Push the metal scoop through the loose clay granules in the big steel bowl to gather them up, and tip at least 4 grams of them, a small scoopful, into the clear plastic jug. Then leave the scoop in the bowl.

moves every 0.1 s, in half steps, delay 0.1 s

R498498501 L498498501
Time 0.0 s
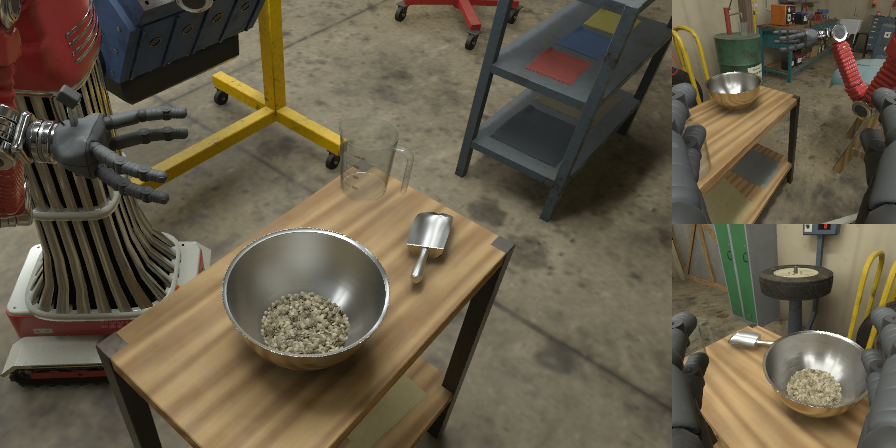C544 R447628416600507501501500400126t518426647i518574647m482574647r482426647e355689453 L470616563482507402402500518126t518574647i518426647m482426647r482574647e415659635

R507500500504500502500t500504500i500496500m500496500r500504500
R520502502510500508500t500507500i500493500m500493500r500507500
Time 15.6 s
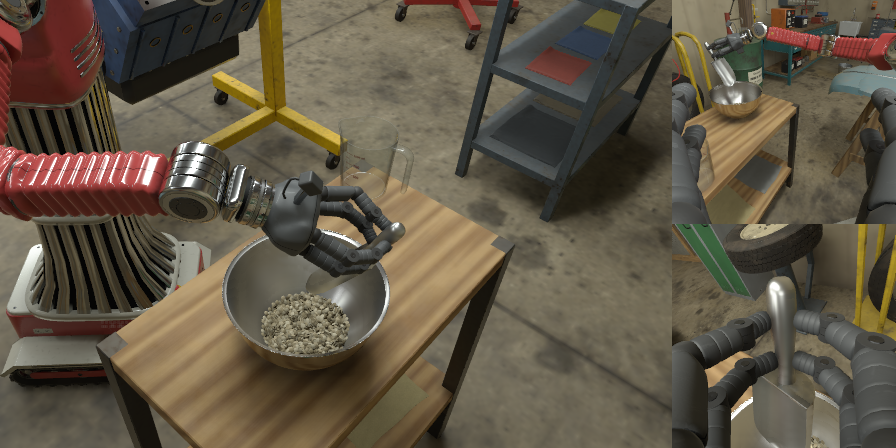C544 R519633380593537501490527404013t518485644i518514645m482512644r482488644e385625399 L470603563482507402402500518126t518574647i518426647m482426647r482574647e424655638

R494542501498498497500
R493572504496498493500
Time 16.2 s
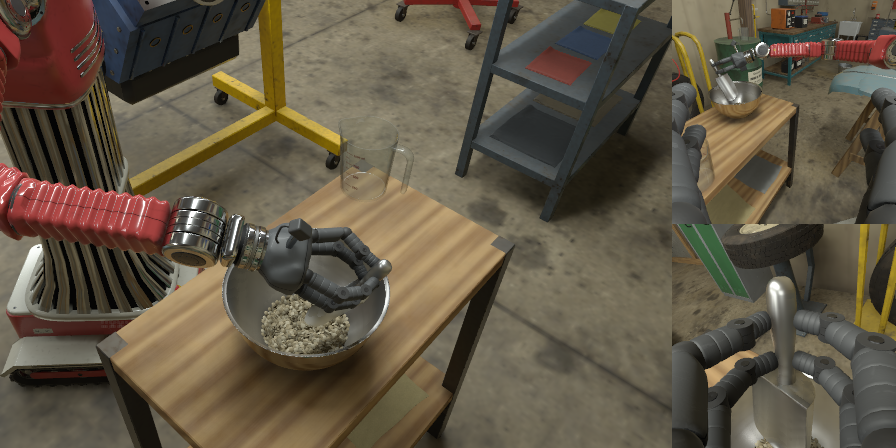C544 R517654382595532500492525403013t518485644i518514645m482512644r482488644e381628398 L470603563482507402402500518126t518574647i518426647m482426647r482574647e424655638

R490556506501500502500
R491534508505500509500
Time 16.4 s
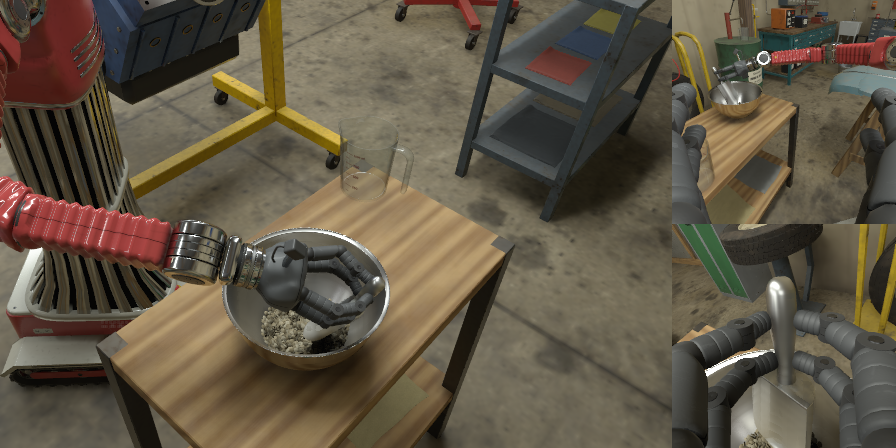C544 R516664382595531500492524403013t518485644i518514645m482512644r482488644e380634399 L470603563482507402402500518126t518574647i518426647m482426647r482574647e424655637

R490520506507500512500
R484514509510500513500t500529484r500541469
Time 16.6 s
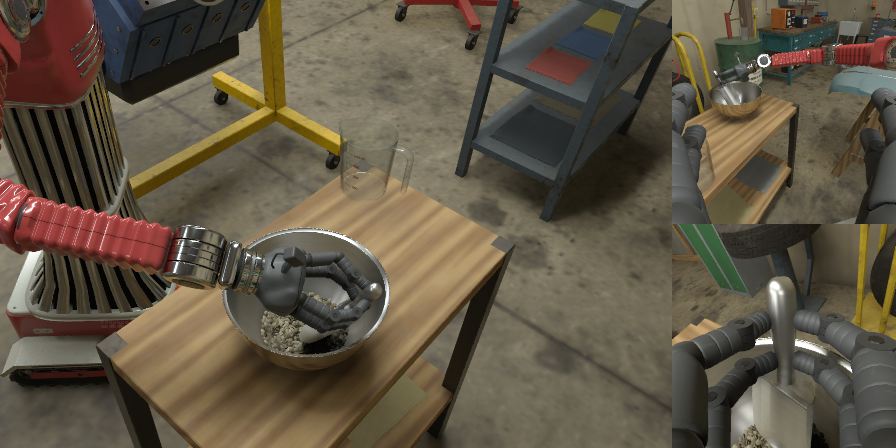C544 R516666383594534501491526404013t518485644i518514645m482512644r482488644e380633399 L470603563482507402402500518126t518574647i518426647m482426647r482574647e424655637

R477512516511500515500
R470510520511500515500
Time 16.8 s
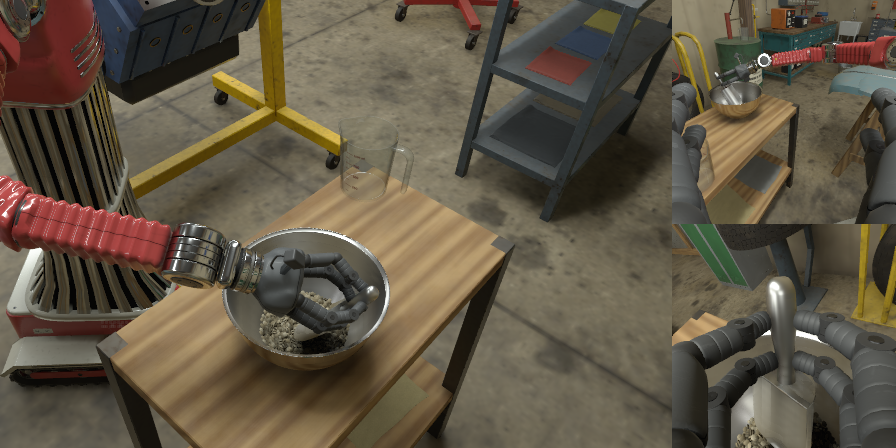C544 R513668384592539502490530405013t518485644i518514645m482513644r482488644e380629398 L470603563482507402402500518126t518574647i518426647m482426647r482574647e424655638

R465506523510500513500
R466504525510500513500
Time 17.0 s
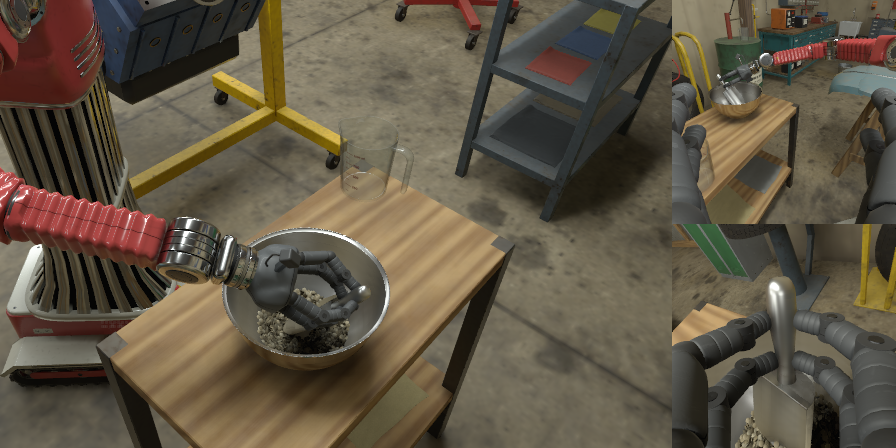C544 R510669387590543503488532406013t518485644i518514645m482513644r482488644e378624397 L470603563482507402402500518126t518574647i518426647m482426647r482574647e424655637

R467504524508498514500
R473500518510498513500m500458468r500539471
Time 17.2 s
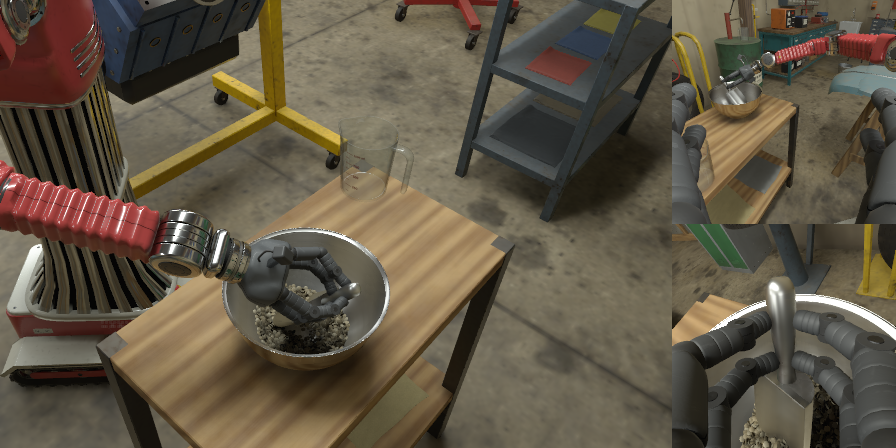C544 R507670389588547505487534407013t518485644i518513644m482512645r482489643e376618396 L470603563482507402402500518126t518574647i518426647m482426647r482574647e424655637

R480496514511500515500
R489492509511500515500
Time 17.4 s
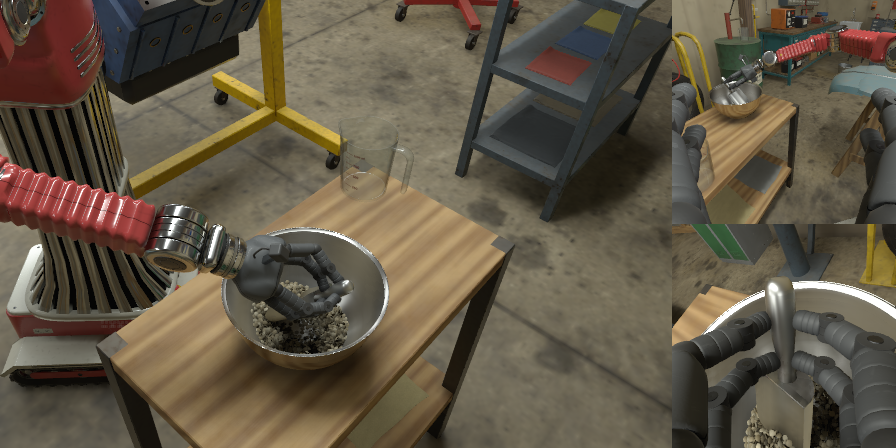C544 R504670390586551507485537408013t518485644i518513644m482512645r482490643e376615396 L470603563482507402402500518126t518574647i518426647m482426647r482574647e424655637

R494490506511500515500
R499494498512500516500
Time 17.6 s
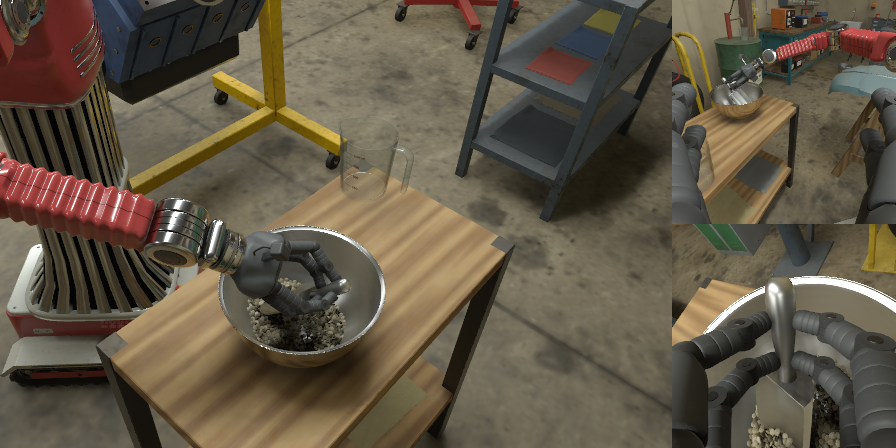C544 R504670391583555509483540410013t518485644i518513644m482512644r482490643e376615396 L470603563482507402402500518126t518574647i518426647m482426647r482574647e424655637

R503500494512500516500
R508502493512500516500
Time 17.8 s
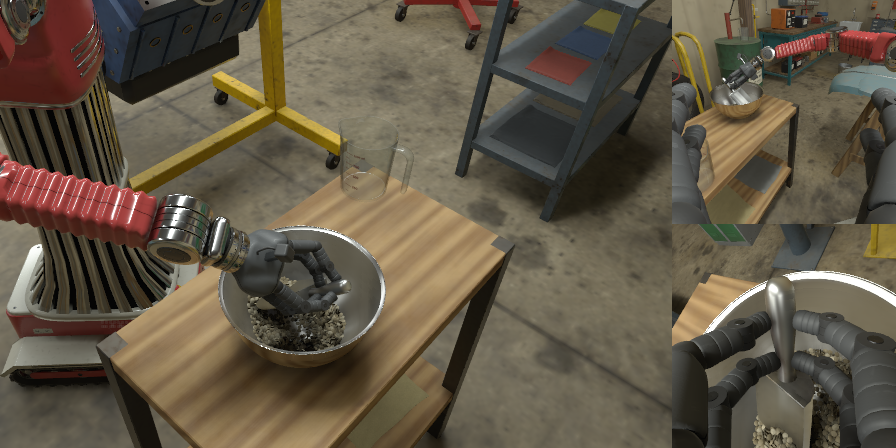C544 R504670391580559511481542411013t518485644i518513644m482512644r482490643e377620396 L470603563482507402402500518126t518574647i518426647m482426647r482574647e424655638

R508504493512500516500
R508504493513500518500
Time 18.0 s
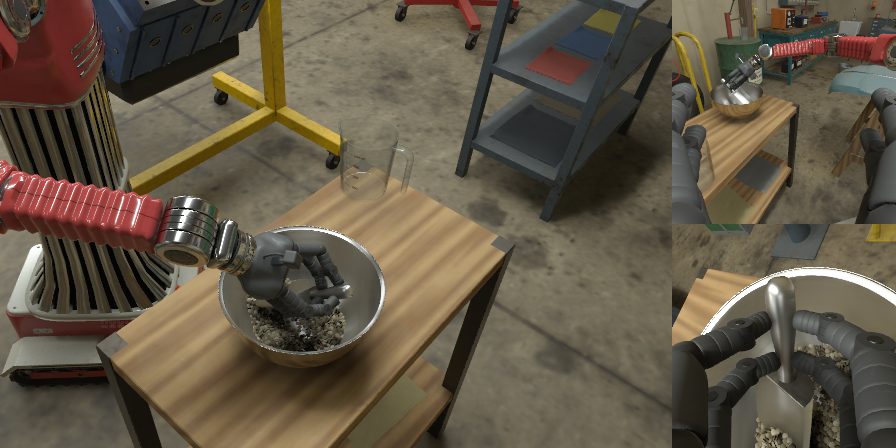C544 R505671390576564514478545413013t518485644i518513644m482512644r482490643e380626398 L470603563482507402402500518126t518574647i518426647m482426647r482574647e424655638

R508506493513500518500
R508508493514502520500
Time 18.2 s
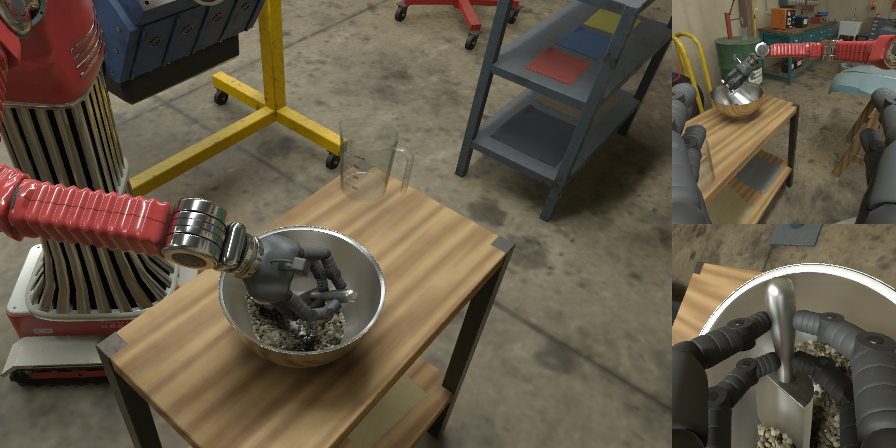C544 R506672390572568517476547415013t518485644i518513644m482512644r482490643e384630399 L470603563482507402402500518126t518574647i518426647m482426647r482574647e424655638

R506510494514502520500
R506506494514500520500
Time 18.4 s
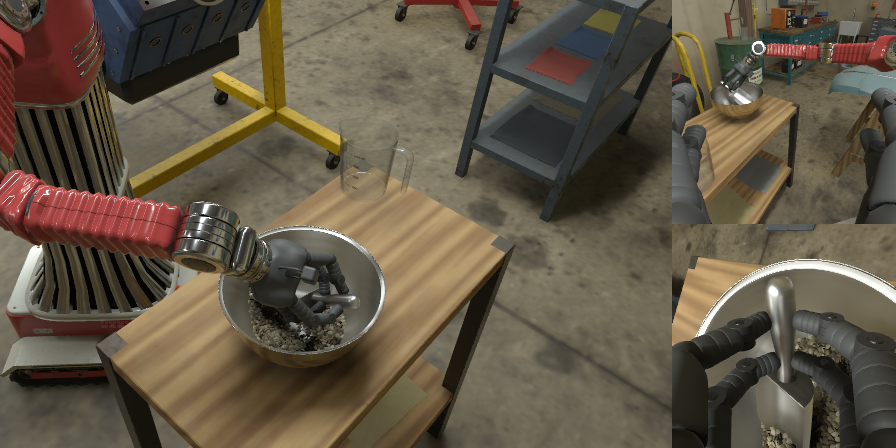C544 R507674389567572520471550418013t518485644i518513644m482512644r482490643e389633401 L470603563482507402402500518126t518574647i518426647m482426647r482574647e424655638

R506506494515500521500
R505502493516502523500
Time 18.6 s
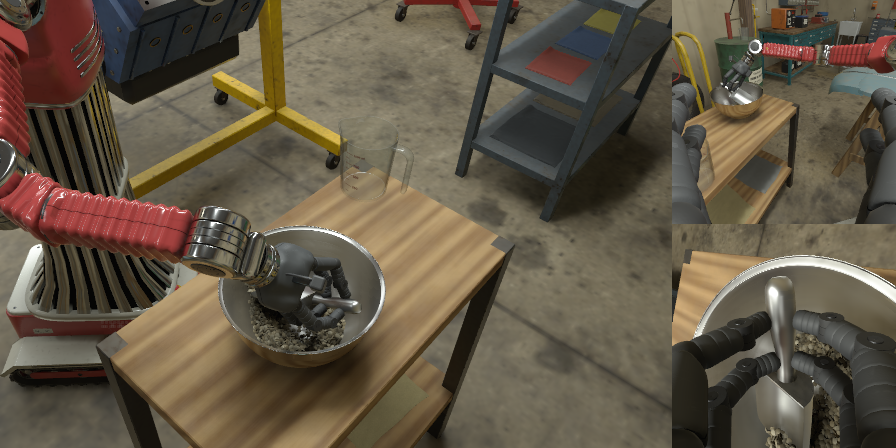C544 R507675388561575525468552421013t518485644i518513644m482512644r482490643e395635404 L470603563482507402402500518126t518574647i518426647m482426647r482574647e424655638

R500496488518506522500
R490482478516516519500
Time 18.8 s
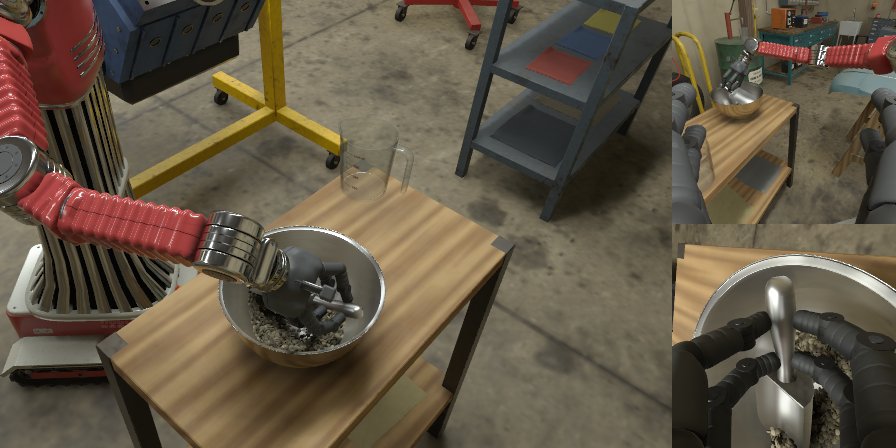C544 R508675387555578529462554425013t518485644i518513644m482512644r482490643e401634407 L471603563482507402402500518126t518574647i518426647m482426647r482574647e424655638

R480470470514526515500
R475464466513530514500
